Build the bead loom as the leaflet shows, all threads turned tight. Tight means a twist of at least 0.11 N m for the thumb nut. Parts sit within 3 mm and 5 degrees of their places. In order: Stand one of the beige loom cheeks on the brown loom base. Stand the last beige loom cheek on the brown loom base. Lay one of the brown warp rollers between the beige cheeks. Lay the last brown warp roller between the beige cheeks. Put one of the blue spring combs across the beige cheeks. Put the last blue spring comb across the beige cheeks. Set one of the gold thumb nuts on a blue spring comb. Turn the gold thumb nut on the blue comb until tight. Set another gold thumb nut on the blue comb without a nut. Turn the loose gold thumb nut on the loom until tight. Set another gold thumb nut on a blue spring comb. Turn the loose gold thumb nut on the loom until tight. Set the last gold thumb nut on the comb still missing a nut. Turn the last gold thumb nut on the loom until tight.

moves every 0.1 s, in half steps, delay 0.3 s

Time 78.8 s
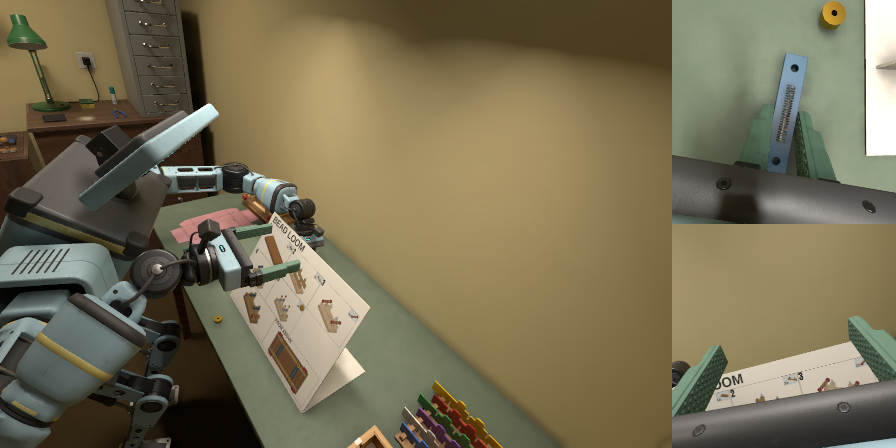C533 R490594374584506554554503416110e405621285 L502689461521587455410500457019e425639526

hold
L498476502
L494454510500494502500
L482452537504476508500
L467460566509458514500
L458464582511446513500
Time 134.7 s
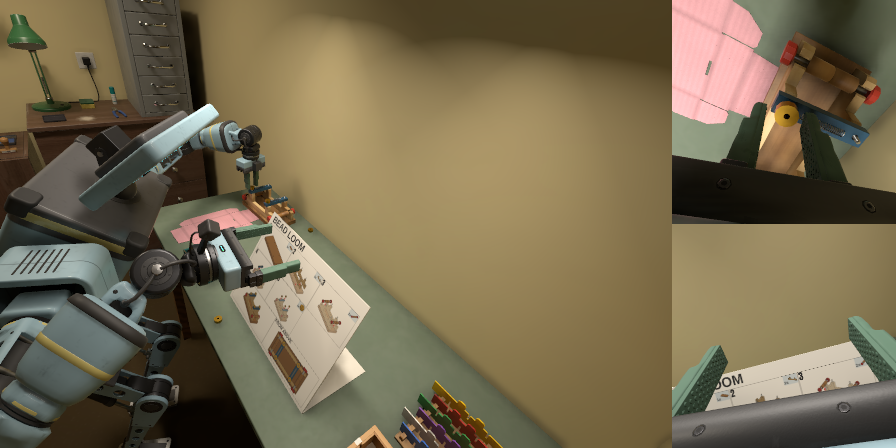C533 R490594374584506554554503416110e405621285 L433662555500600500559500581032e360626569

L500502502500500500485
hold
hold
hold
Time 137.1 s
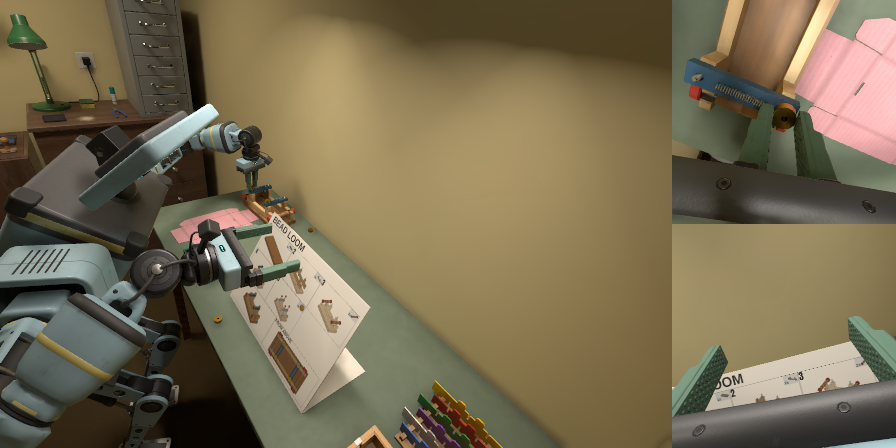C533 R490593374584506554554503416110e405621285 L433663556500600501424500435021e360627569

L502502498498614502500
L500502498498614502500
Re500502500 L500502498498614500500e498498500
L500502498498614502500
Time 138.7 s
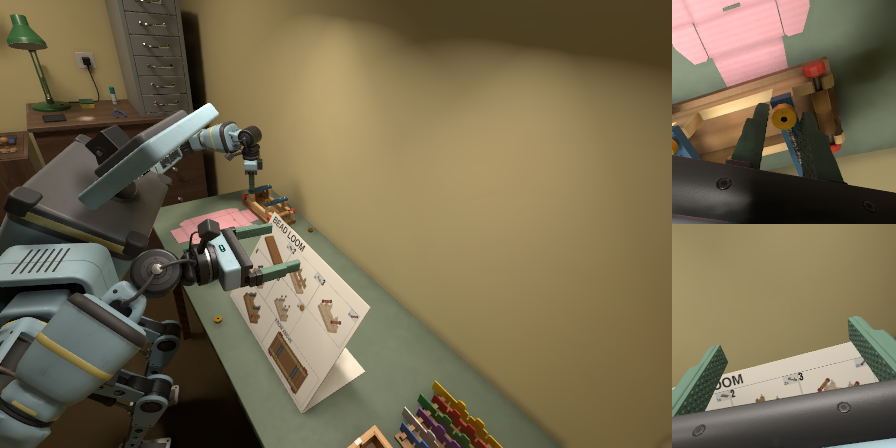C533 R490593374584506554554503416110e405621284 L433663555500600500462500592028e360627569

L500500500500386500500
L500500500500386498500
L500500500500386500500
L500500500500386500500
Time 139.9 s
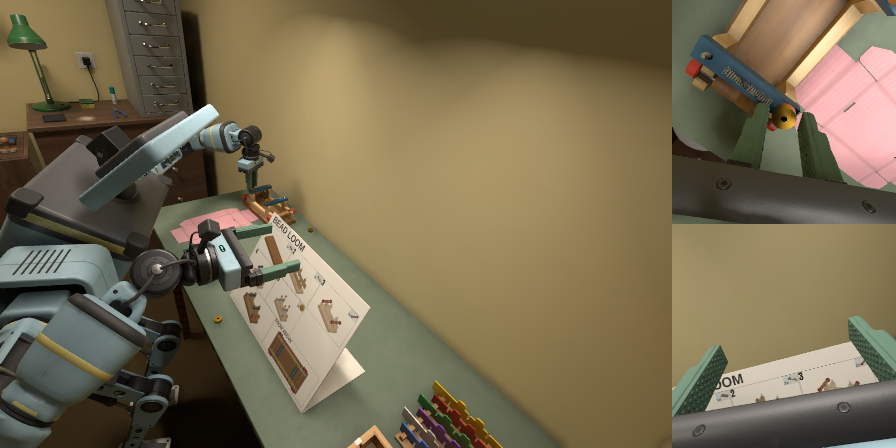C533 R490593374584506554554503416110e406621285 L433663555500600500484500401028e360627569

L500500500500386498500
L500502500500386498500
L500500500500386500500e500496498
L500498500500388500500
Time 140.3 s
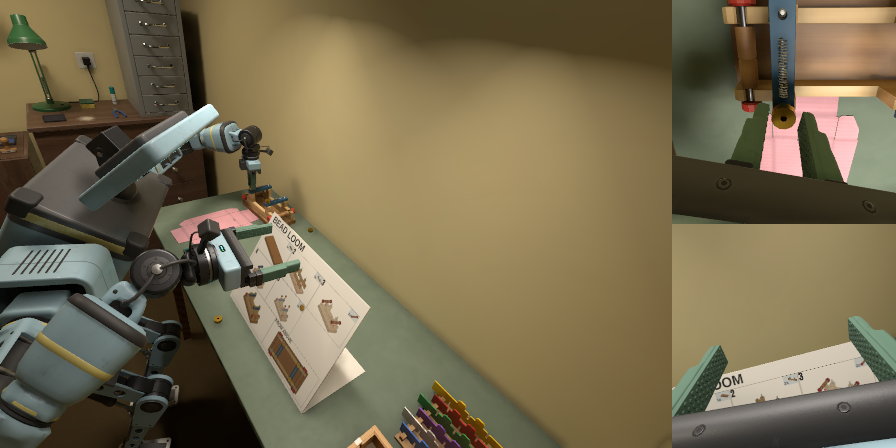C533 R490594374584506554554503416110e406621285 L433663555500600501565500424028e359626569

L500500500500388500500
L500502500500386500500
L500502500500386500500
L500502500502386500500e498496498
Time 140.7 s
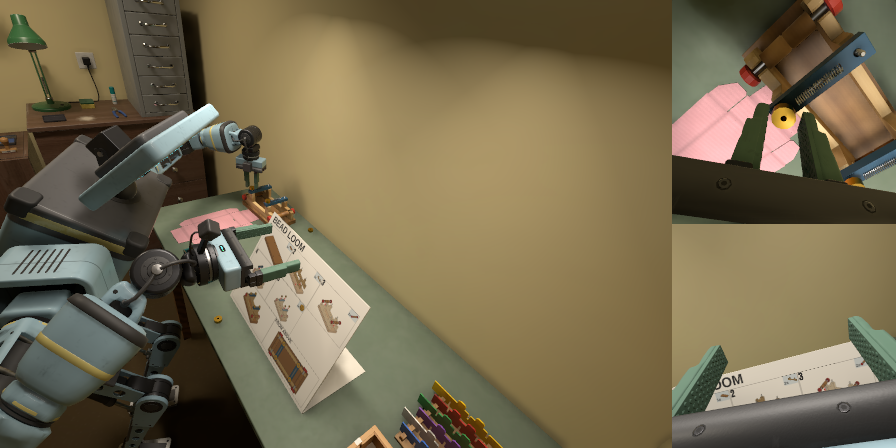C533 R490594374584506554554503416110e405621285 L433663555500600500600500499028e359626569

L500500500502394500485
L500500500500434498500
hold
L500502500500496500500
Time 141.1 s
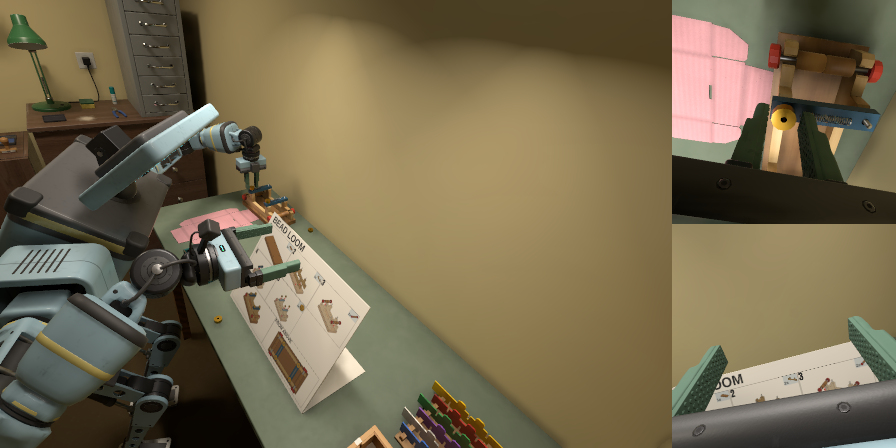C533 R490593374584506554554503416110e405621285 L433663555500600501567500574027e360626569

hold
hold
L500502500500548500500
L500502500500596500500
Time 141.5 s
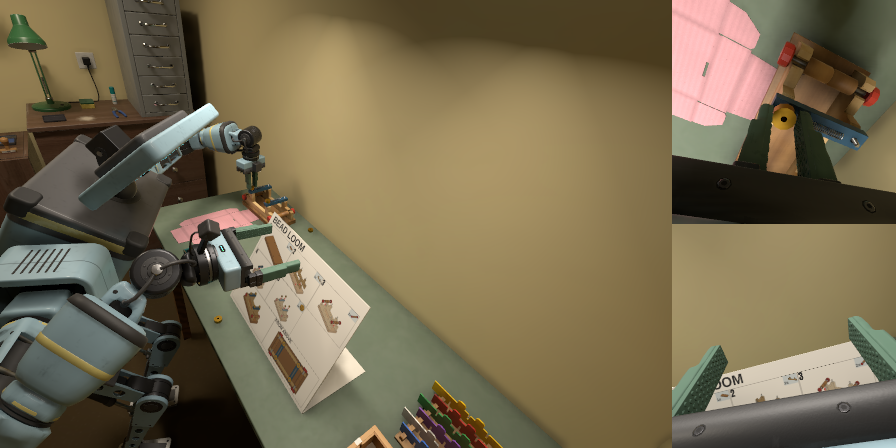C533 R490594374584506554554503416110e405621285 L433663555500600501558499581021e359626569

L500502500500614502500e500498498
L500502500500614502500
L500502500500614500500
L500502500500614500500
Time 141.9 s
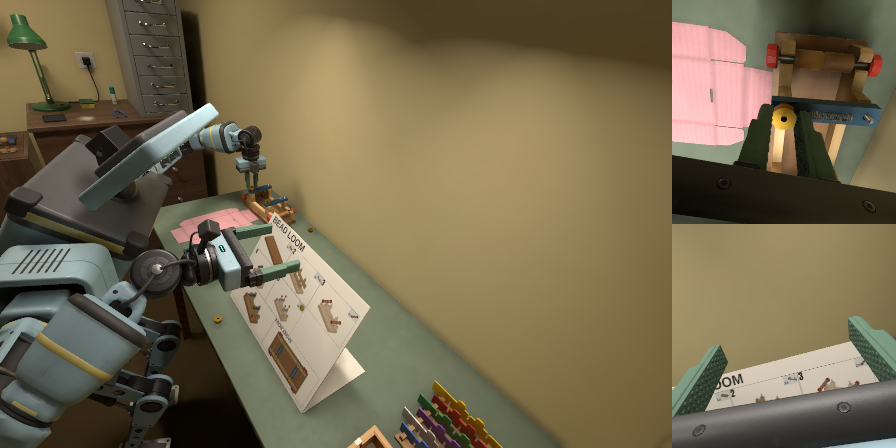C533 R490593374584506554554503416110e405621285 L433663555500600501593500536021e359626569

L500502500500612502500
Re500502500 L502502500500612502500e500496500
L502502500500614502500
L502502500500614502500
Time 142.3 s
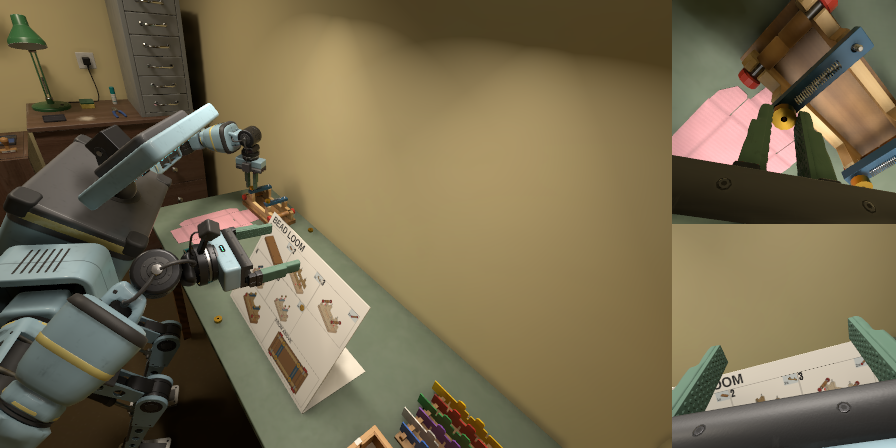C533 R490594374584506554554503416110e405621285 L433663555500600501593500462021e359627569

L500502500500614500500
L502502500498614500500
L502502500500614502500e500498498
L502502500500614500500
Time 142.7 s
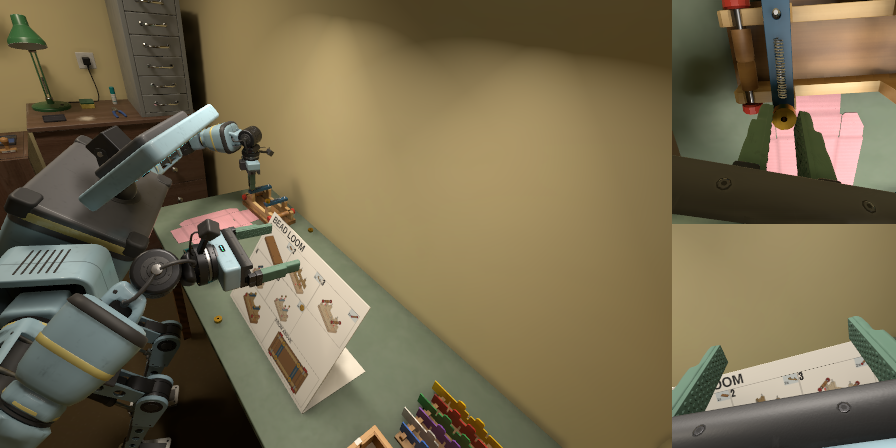C533 R490593374584506554554503416110e406621285 L433663555500600501521501402021e359627569

L502502500498614500500
L500502500500614500500
L500502500500614500500
L500502500500614502500e500496500
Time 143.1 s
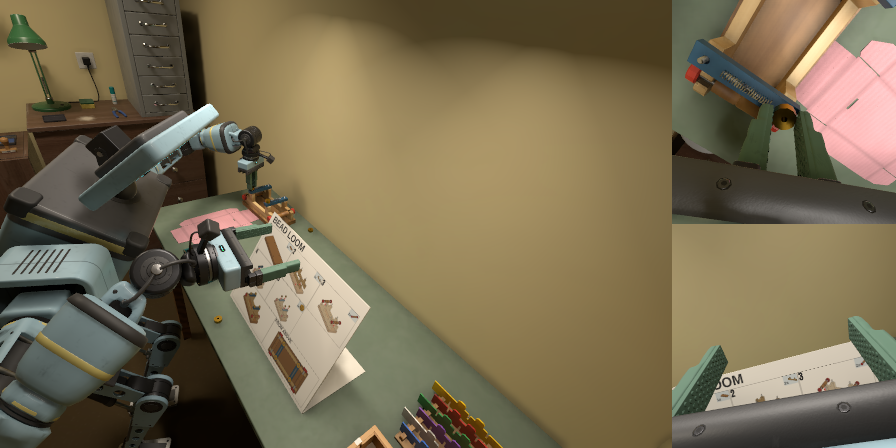C533 R490593374584506554554503416110e406621285 L433663555500600500440500420021e360627569

L500502500500614502500
L500502498498614502500
L500502498498614502500
L500502500500612502500
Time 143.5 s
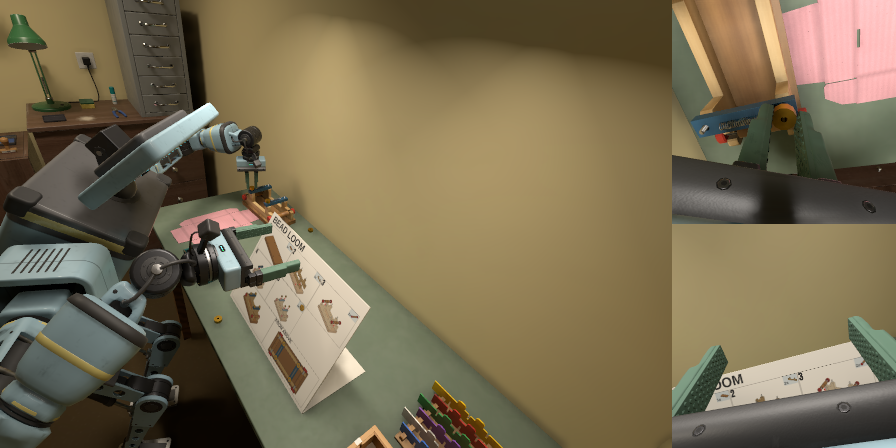C533 R490593374584506554554503416110e405621284 L433663555500600501401500484021e359627569

Re498500500 L500502500500612500500e500496500
L500502500500614502500
L500502500500614502500
L500502500500606502510
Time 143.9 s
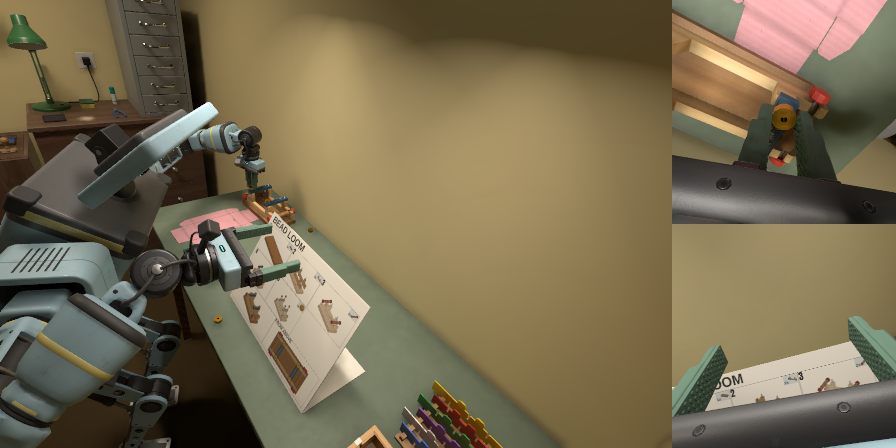C533 R490594374584506554554503416110e405621284 L433663555500600501431500572021e359627569

L500502500500566500507
L500500500500524500500
hold
L500500500500492500500
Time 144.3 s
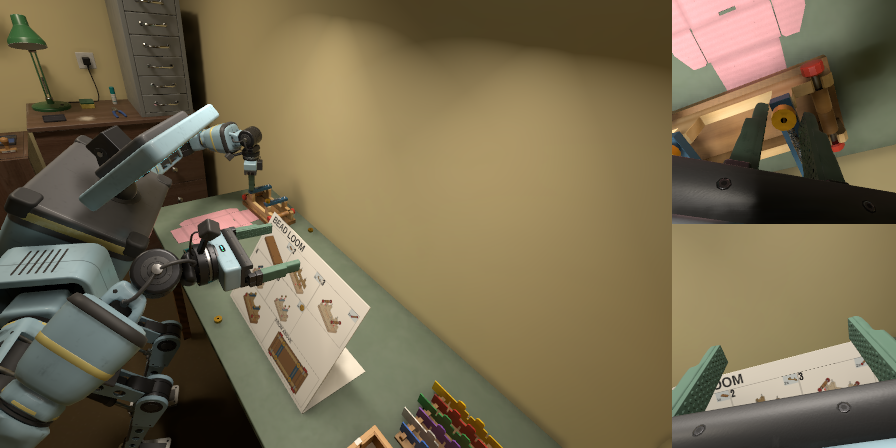C533 R490593374584506554554503416110e405621285 L433664555500600501495499600028e360627569

L502500500500450500500
L500498500500408500500e500496498
L500498500500390500500
L500498500500386498500
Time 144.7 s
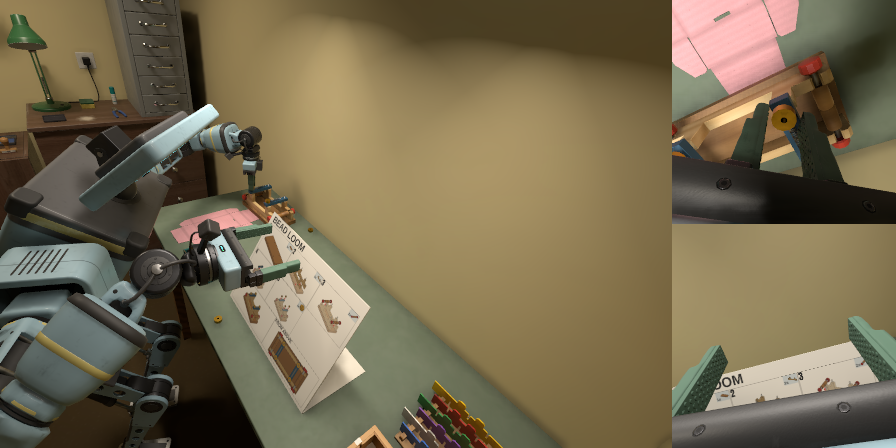C533 R490594374584506554554503416110e405621285 L433664555500600501481499598028e360628569

L500500500500386500500
Re500502500 L500498500500386500500e498494500
L500500500500386500500
L500500500502386498500
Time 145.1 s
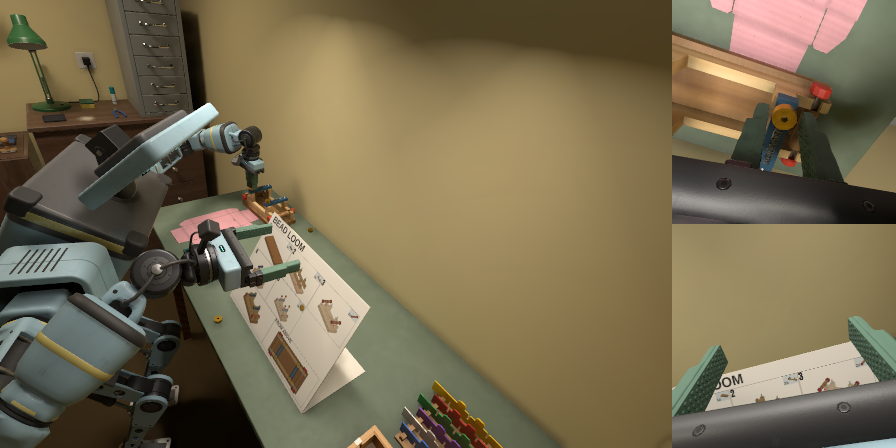C533 R490594374584506554554503416110e405621284 L433663555500600500414499551028e360627569

L500500500502386498500
L500500500500388500500
L500500500500386500500e500496498
L500500500500386500500
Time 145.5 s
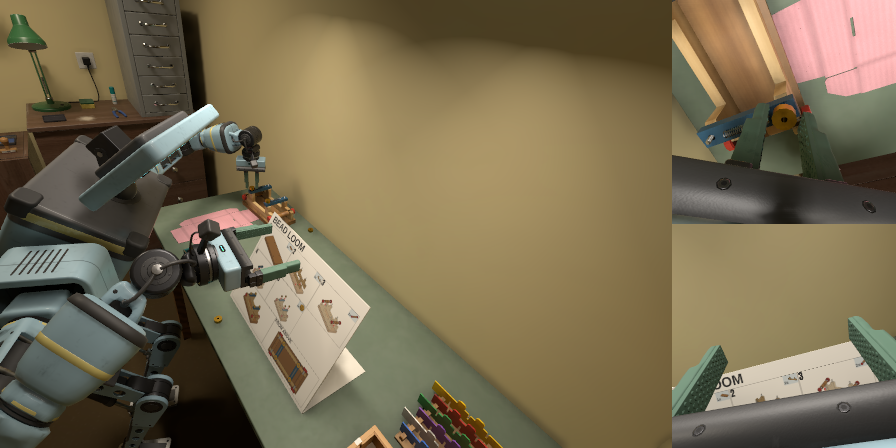C533 R490594374584506554554503416110e405621285 L433663555500600501405500467028e360627569

L500500500500386498500
L500500500500388498500
L500500500500388500500
Re500502500 L500500500500386500500e500494500
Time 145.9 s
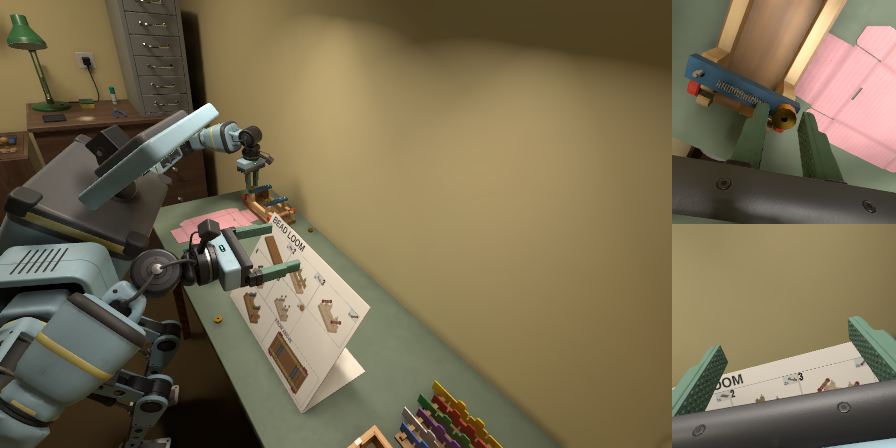C533 R490594374584506554554503416110e405621284 L433663555500600500464500407028e360627569

L500500498502386500500
L500498500502386500500
L500500500500386498500
L500500500500386498500
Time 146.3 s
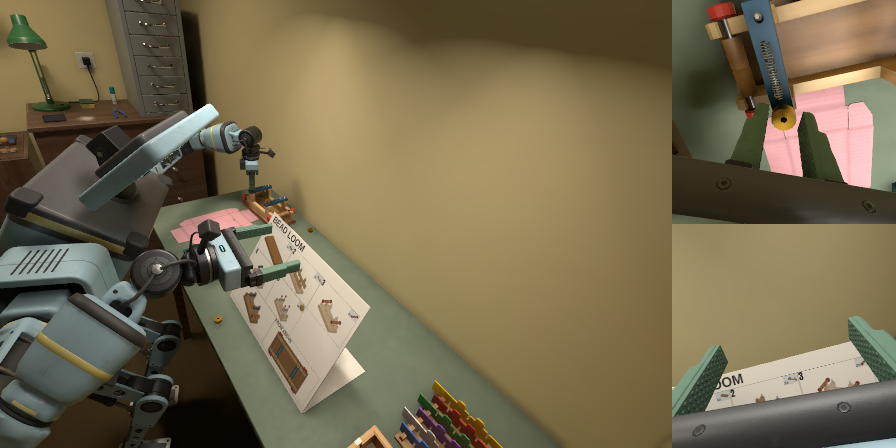C533 R490594374584507554554503416110e405621285 L433663555500600501547501412028e359626569

L500500500500386500500e500496498
L500500500500386500500
L500502500500386500500
L500502500500386500500
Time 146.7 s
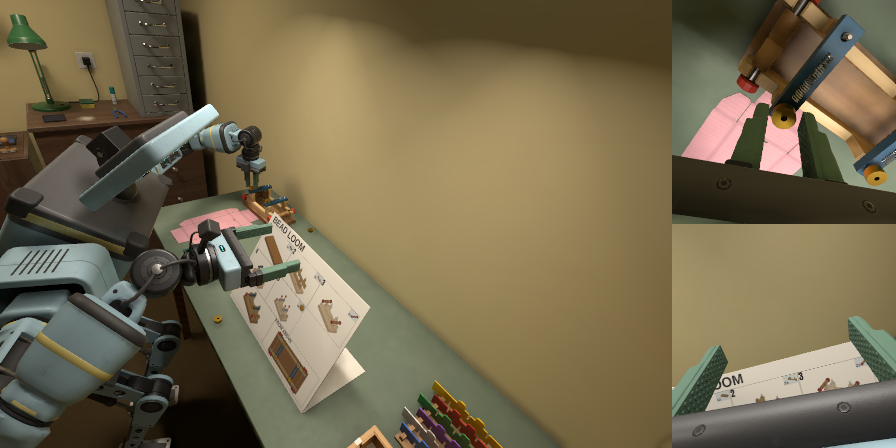C533 R490593374584506554554503416110e405621285 L433663555500600500598500479028e359626569

L500502500500386500500e500496498
L500502500500396500485
L500500500500436500500
L500500500500478500500
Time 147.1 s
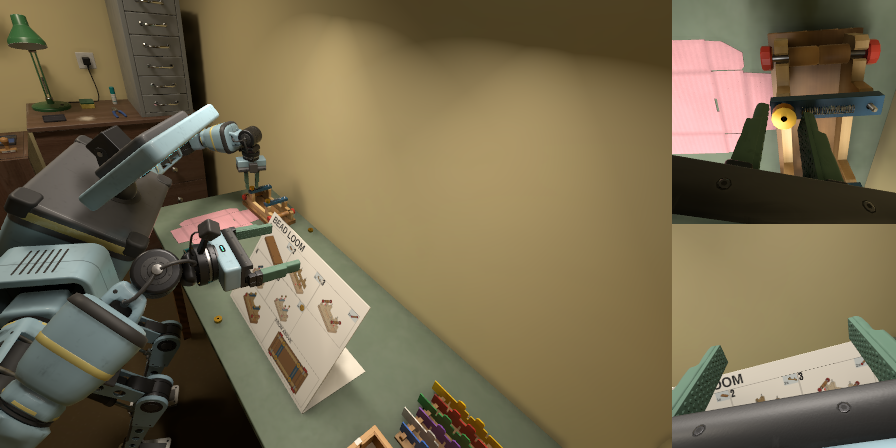C533 R490593374584506554554503416110e405621285 L433664555500600500580500561028e359626569

L500500500500496500500
hold
hold
L500500500500548500490
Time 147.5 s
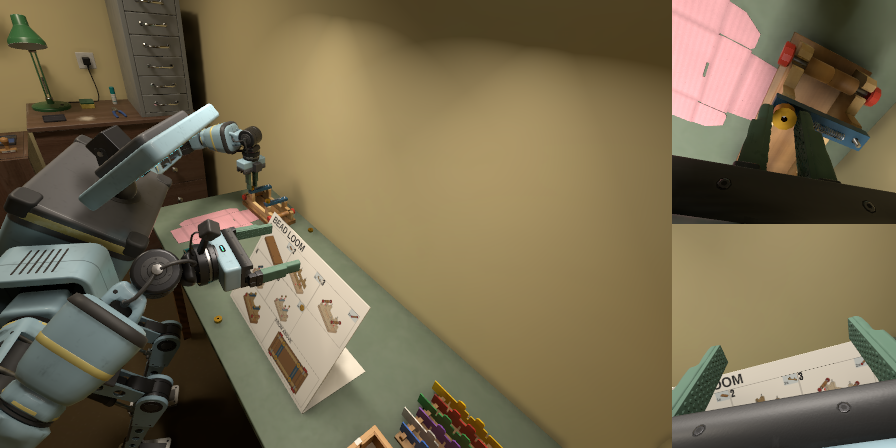C533 R490594374584506554554503416110e405621285 L433664555500600500559500581021e359626569

L500500500500596500500
L500500500500612500500
L500500500500614500500e498496498
L500500500500614500500
L500500500500614500500
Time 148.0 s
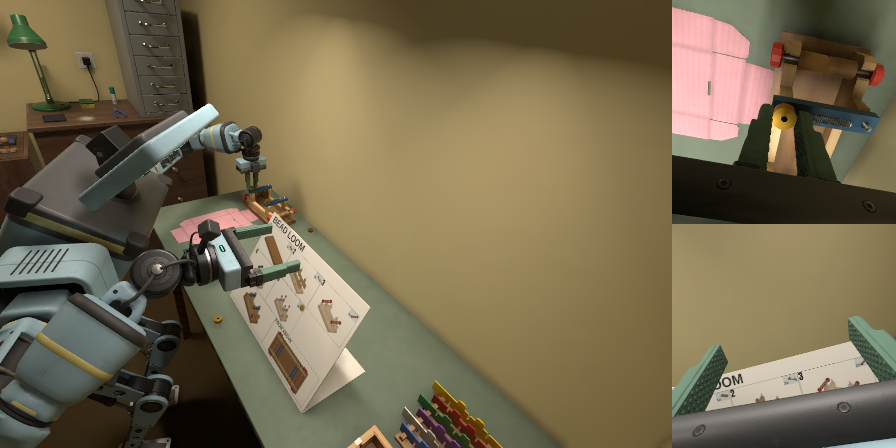C533 R490594374584506554554503416110e405621285 L433664555500600500589500546021e360627569

L500500500500614500500
L500502500500614500500
Re500502500 L500502500500614502500e500496500
L500502500500614502500
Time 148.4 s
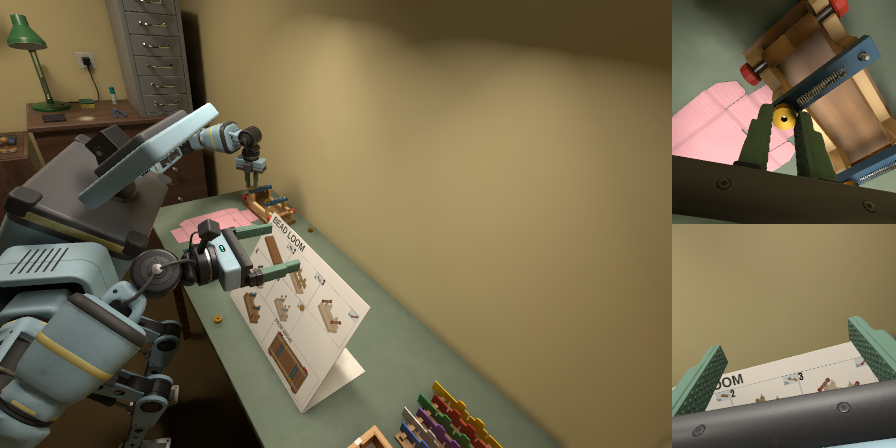C533 R490594374584506554554503416110e405621284 L433664555500600500593500462021e359626569

L502502500500614500500
L502502500500614500500
L502502500500612500500
L502502498500614500500
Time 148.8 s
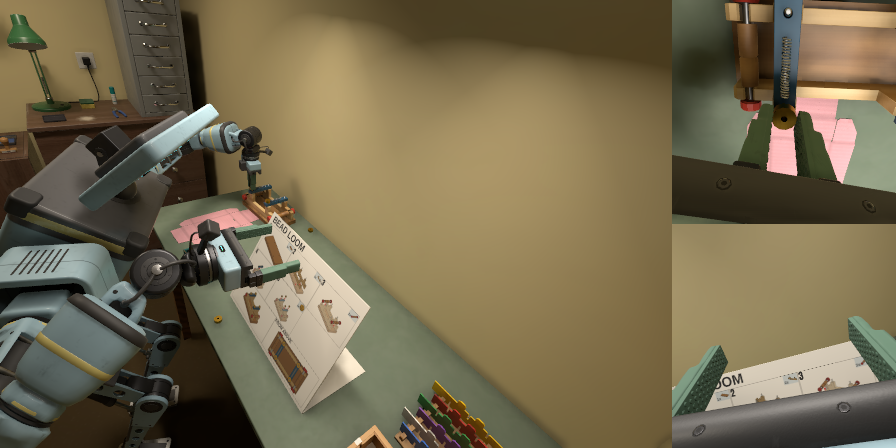C533 R490594374584506554554503416110e405621285 L433664555500600500531501405021e359626569

L502502498500614500500e500498498
L502502498498614502500
L502502498498614502500
L500502498498614500500
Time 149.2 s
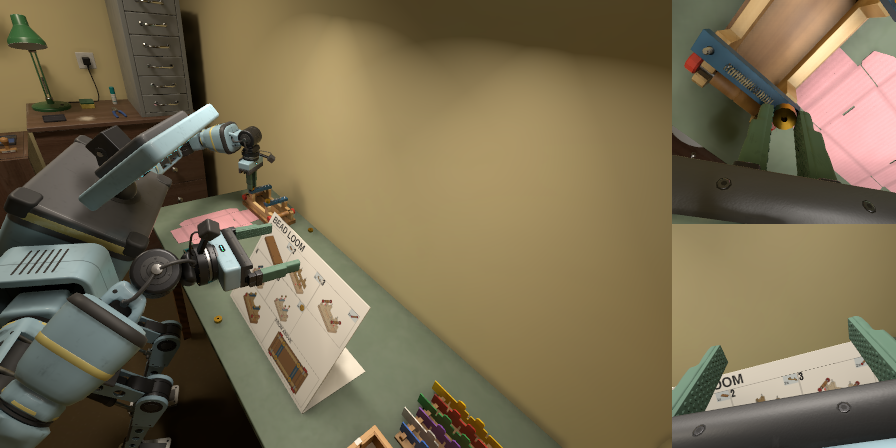C533 R490593374584506554554503416110e405621285 L433664556500600501448501414021e359627569

Re500502500 L500502498498614500500e498496500
L500502498500614502500
L500502498500614502500
L500502498500614502500
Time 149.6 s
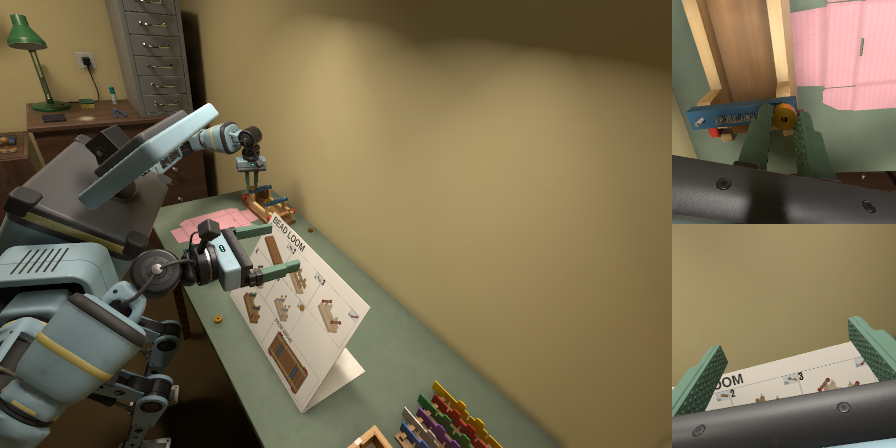C533 R490594374584506554554503416110e405621285 L433664556500600501401500484021e359627569

L500502498498614502500
L500502498498614502500
L500502500500614502500e502498500
L500502500500606500510
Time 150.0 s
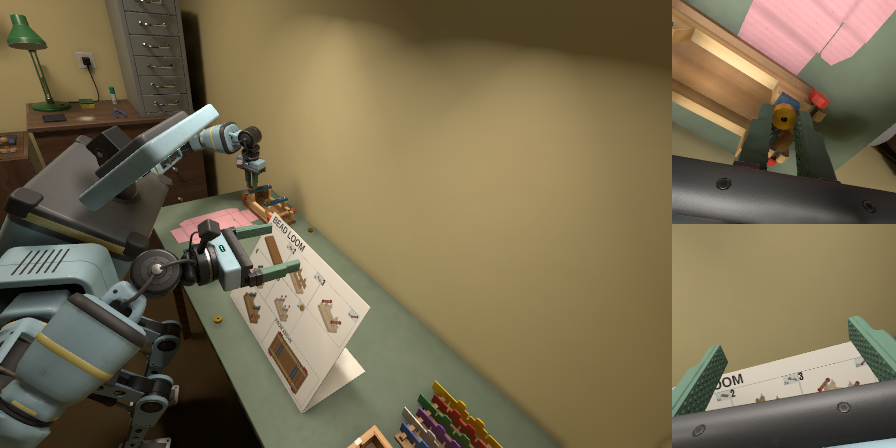C533 R490593374584506554554503416110e405621285 L433664555500600501424500565021e360627569

L500502500500566500507
hold
hold
L500498500500492500500
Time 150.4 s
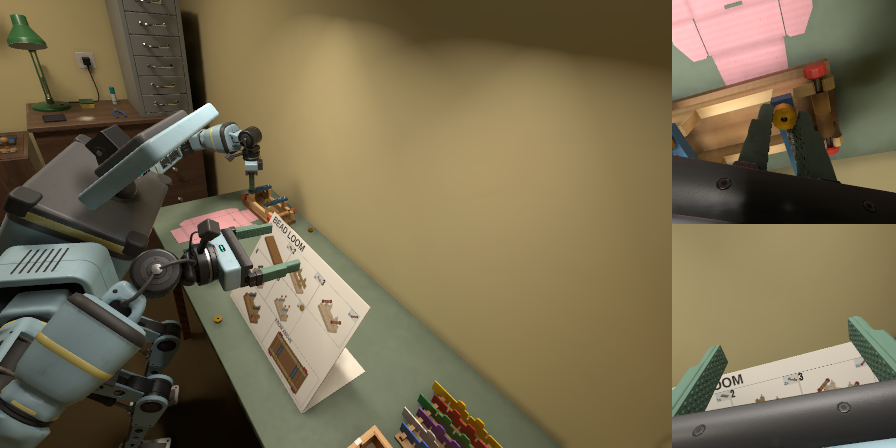C533 R490594374584506554554503416110e405621284 L433664555500600501493499600029e359627569

L500498500500452500500
L500498500500408500500
Re500502500 L500498500500390500500e498494500
L500500500500388498500
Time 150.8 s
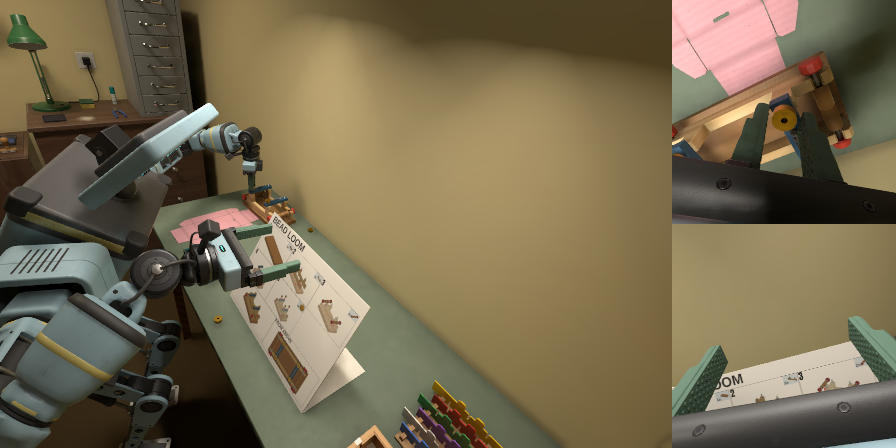C533 R490594374584506554554503416110e405621284 L433664555500600501490499599028e360627569

L500498500500386498500
L500500500500386500500
L500500500500386500500
L500500500500386500500e498496498
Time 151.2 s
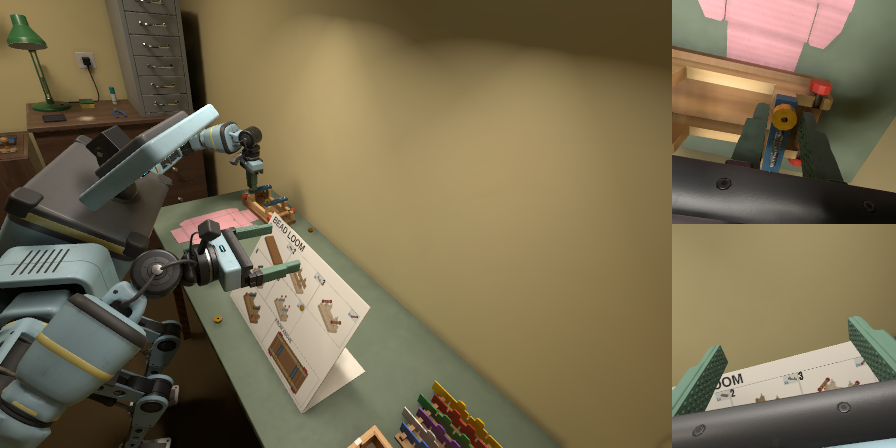C533 R490594374584506554554503416110e405621285 L433664555500600501420500560028e359627569

L500500500500386500500
L500500500500386498500
L500500500502386498500
L500500500502386500500
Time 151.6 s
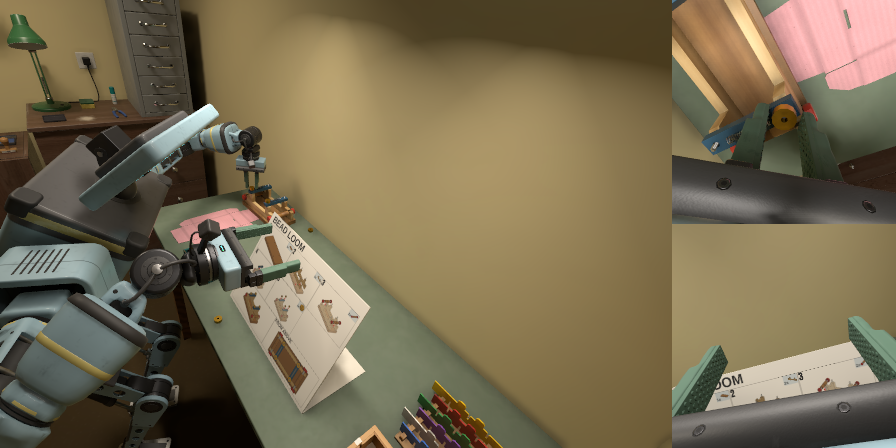C533 R490593374584506554554503416110e405621284 L433663555499600500402500478028e360627569

Re500502500 L500500500500388500500e500494500
L500500500500388500500
L500498500500386498500
L500500500500386498500
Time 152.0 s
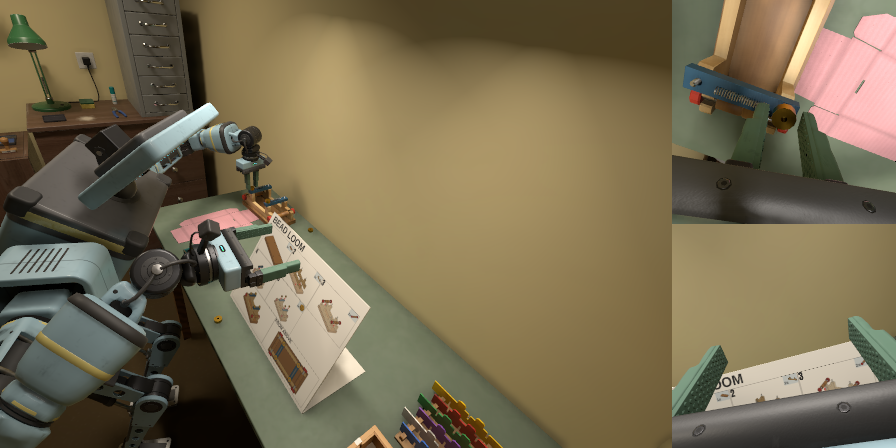C533 R490594374584506554554503416110e405621285 L433664555500600501454500411028e360627569

L500502500500386500500
L500500500500386500500e502496498
L500500500500386500500
L500500500500386500500
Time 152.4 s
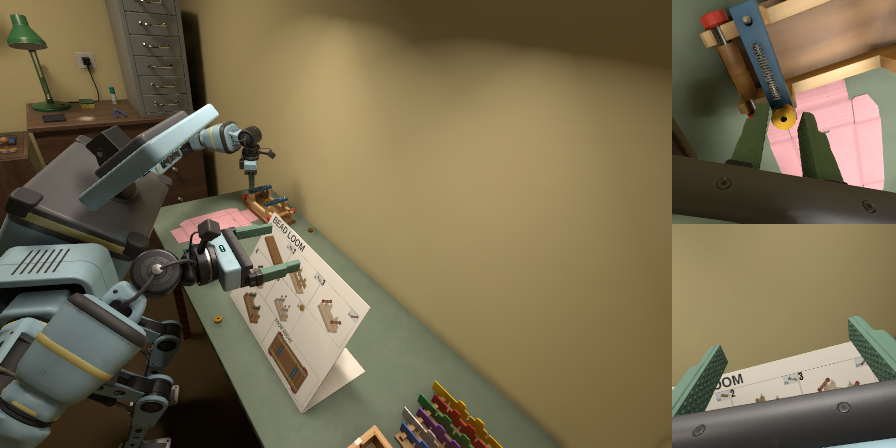C533 R490593374584506554554503416110e405621285 L433663555500600500537500407028e359627569

L500500500502386500500
Re500502500 L502500500502386500500e500494500
L500502500500388498500
L500500500500388498500
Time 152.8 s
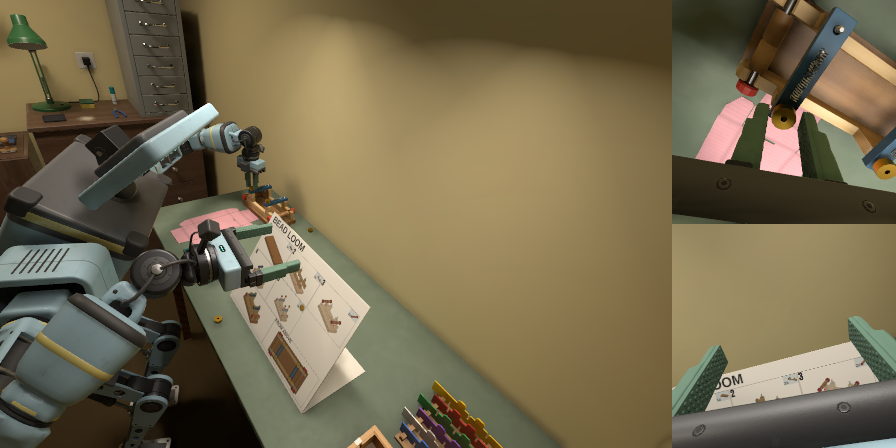C533 R490594374584506554554503416110e405621285 L433664555500600500595500468028e360627569

L500502500500386500500
L500502500500394500485
L500500500500434500500
hold
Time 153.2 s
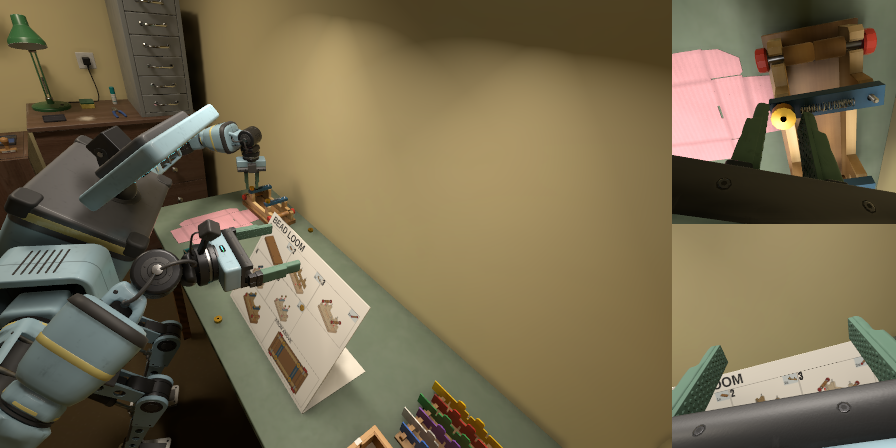C533 R490594374584506554554503416110e405621285 L433664555500600500586500551028e359626569

hold
L500500500500500500500
hold
hold
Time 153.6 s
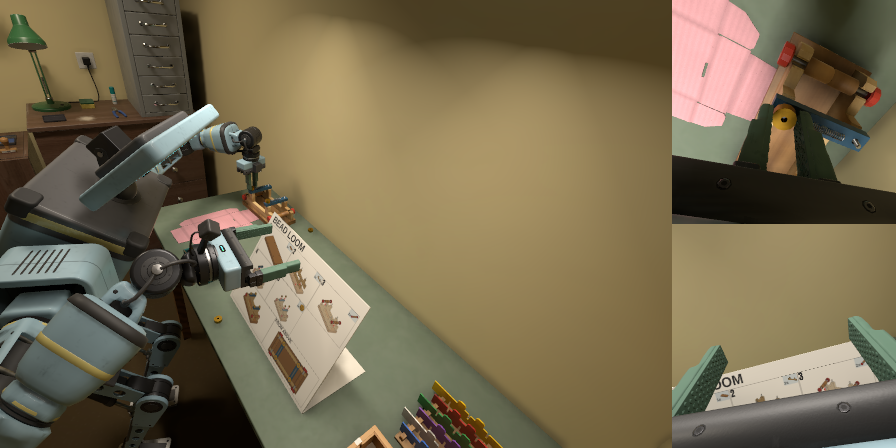C533 R490594374584506554554503416110e405621285 L433664555500600501559500581021e359627569

L500500500500548500500e498494498
L500500500500596500500
L500500500500612500500
L500500500500614502500
L500500500500614502500
L500500500500614500500e500498498
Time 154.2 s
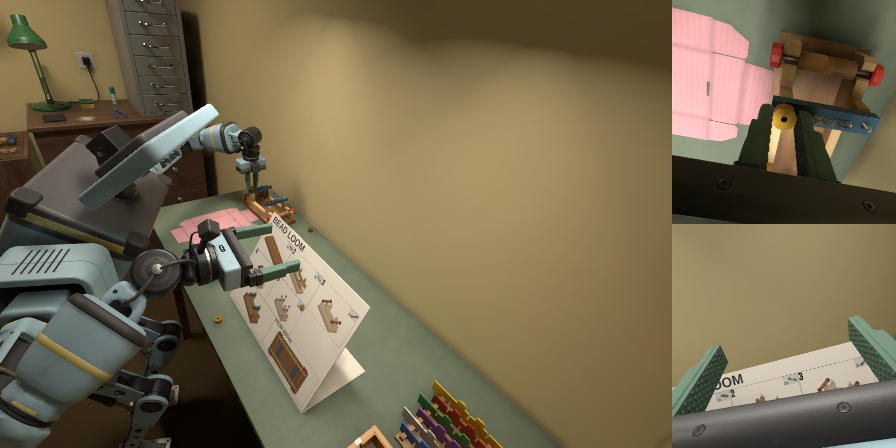C533 R490593374584506554554503416110e405621285 L433664555500600500589500546021e359626569

L500500500500614500500
L500500500500614502500
L500500500500614502500
L500500500498614500500e500498498
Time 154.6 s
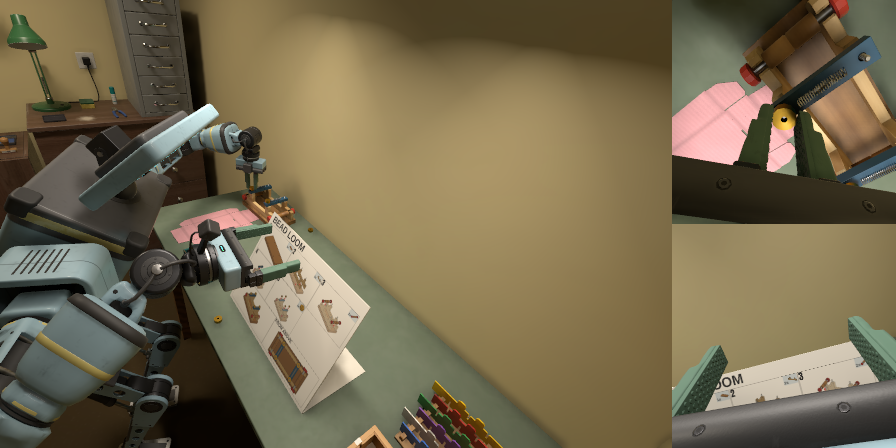C533 R490593374584506554554503416110e405621285 L433664555500600501593500462021e359626569

L502500500498614500500
L502500500500612500500
L502500500500612500500
L502500498500614500500
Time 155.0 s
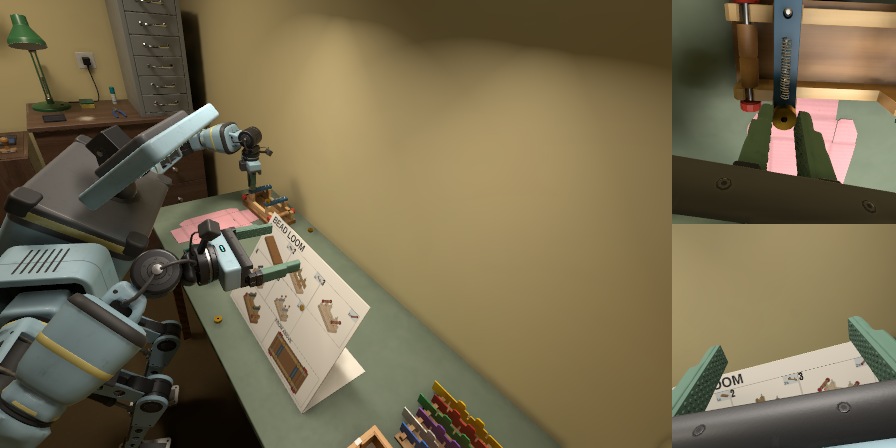C533 R490593374584506554554503416110e405621284 L433664555500600500531500405021e359626569

Re500502500 L502500498500614500500e498496500
L500500498500614500500
L500500498498614500500
L502500498498614502500
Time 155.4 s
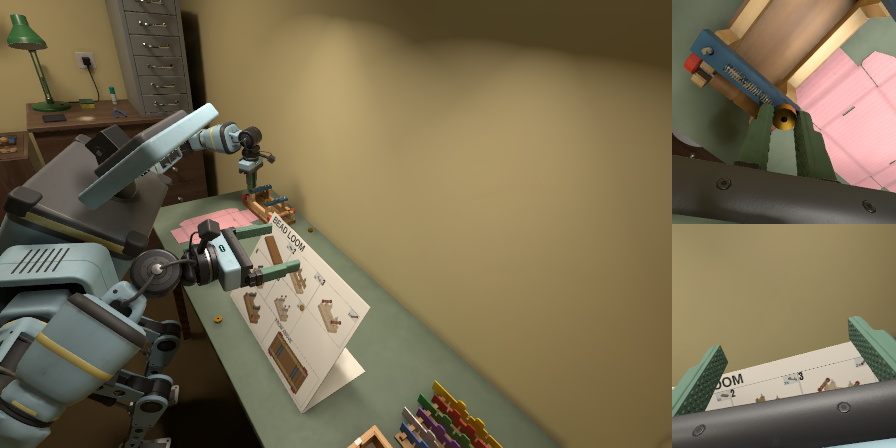C533 R490594374584506554554503416110e405621285 L433664555500600501458501409021e360627569

L502500498500614502500
L500500498500614500500e500498498
L500500498498614500500
L500500500498614502500
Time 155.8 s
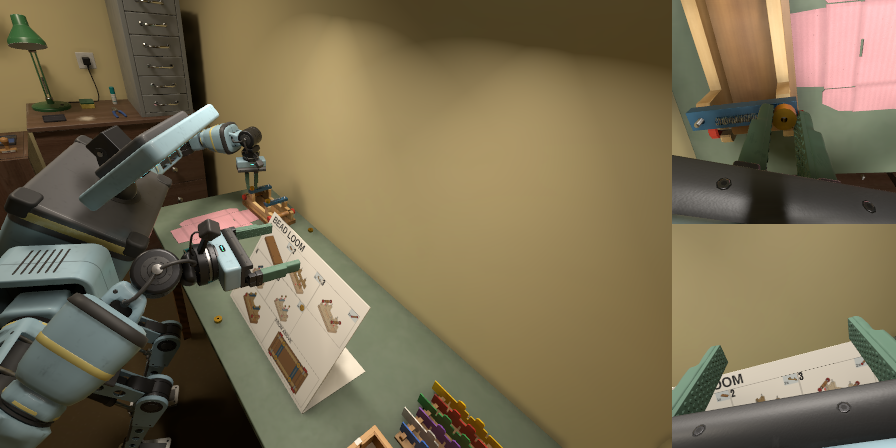C533 R490593374584506554554503416110e405621285 L433664555500600501404500473021e359627569

L500500500500614502500
Re500502500 L500500500500614500500e500496500
L500498500500614500500
L500498500500606500510
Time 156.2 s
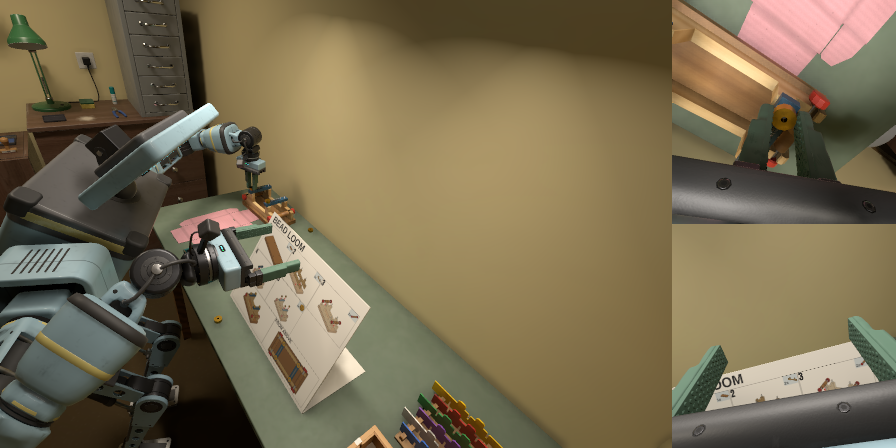C533 R490594374584506554554503416110e405621285 L433664555500600500424500564021e360628569

L500500500500566500507
L500502500500514502500
L500498500500456500500
L500498500500412500500
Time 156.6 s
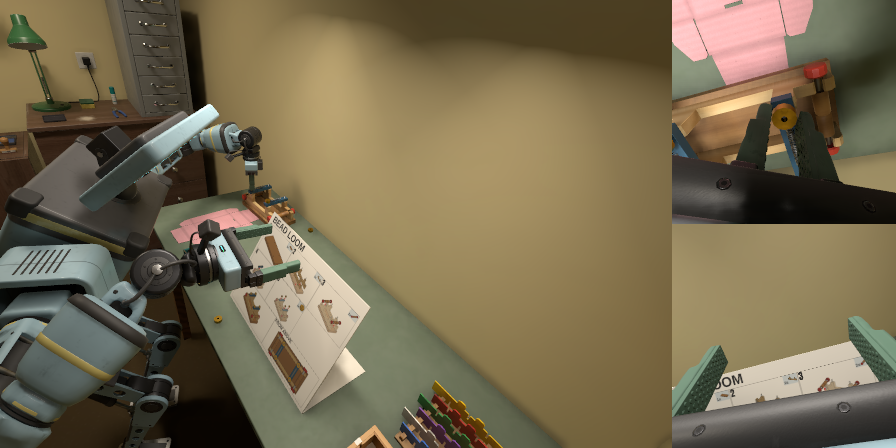C533 R490594374584506554554503416110e405621285 L433664555500600500493500600031e359627569

L500498500500394500500e498496498
L500498500500390500500
L500500500502388500500
L500502500502388500500
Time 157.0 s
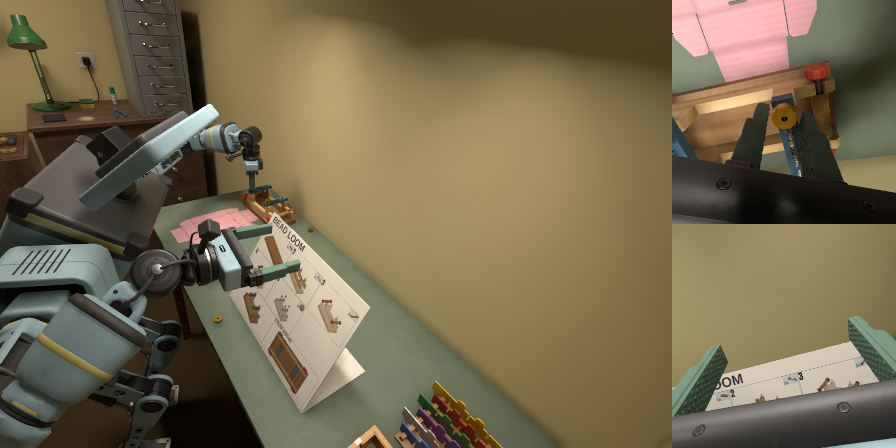C533 R490593374584506554554503416110e405621285 L433664555500600500454500589028e360627569

Re500502500 L500500500500390498500e498496500
L500498500500390498500
L500498500500390498500
L500500500500388500500
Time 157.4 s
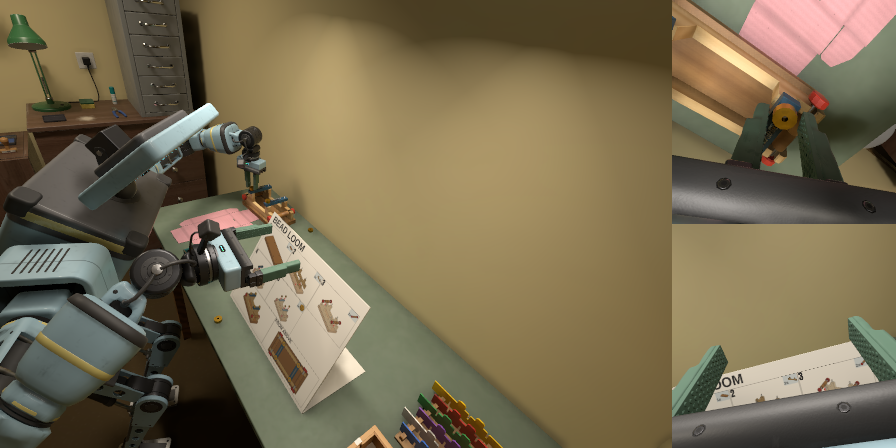C533 R490594374584506554554503416110e405621285 L433664555499600501403499524028e360627569

L500500500500388500500
L500500500500390500500e498496498
L500500500500390500500
L500500500502388498500
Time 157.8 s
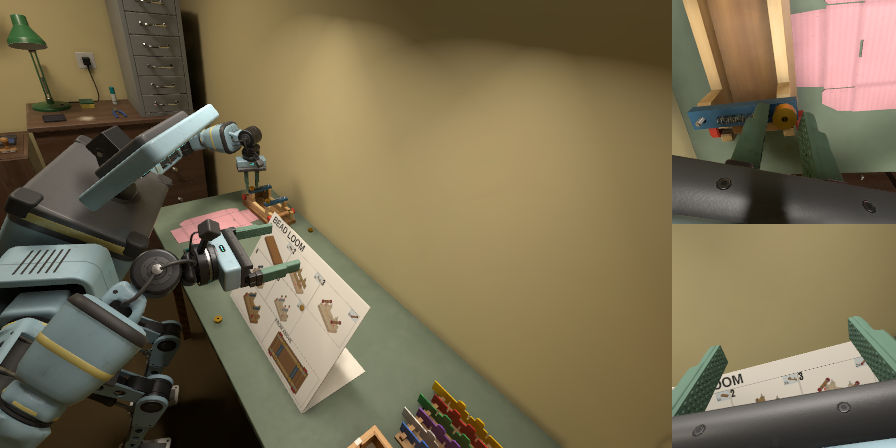C533 R490594374584506554554503416110e406621285 L433663555500600500418500443028e360627569

L500502500502388500500
Re500502500 L500500500500390500500e498496500
L500500500500390498500
L500498500500390498500
